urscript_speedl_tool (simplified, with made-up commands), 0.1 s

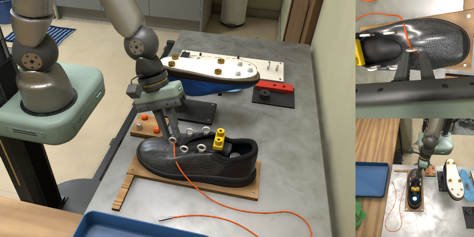R -10 554 612, 30 90 -32, -90 38 22, 16. Camera 649, 1 64 77, 100 -1 0

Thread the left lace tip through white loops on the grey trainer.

speedl(in_tool([0.003, 0.011, -0.003, 0.12, 0.05, -0.40]), a=5)
rq_move(219)
